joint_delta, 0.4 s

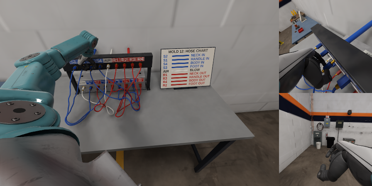R joints -36 42 38 134 20 -48 85, 394 -477 1065, 68 21 -70, 52 -81 26, 16, tips 17 25 106, 17 69 108, 6 43 74. L joints 61 75 -50 57 53 -91 117, 390 734 1048, 32 -2 -95, 66 -71 24, 4, tips 18 -33 107, 18 -59 108, 6 -45 62. Torso joints 386. Base. Head 42 42. Camera 105 55 1449, 55 50 -67, 67 -74 0

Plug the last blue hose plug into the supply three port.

R500500500500500500500499t500499500i500501500m500500500 L489511501519509497512496t506474483i506523482m500499499 B500500500 E500500
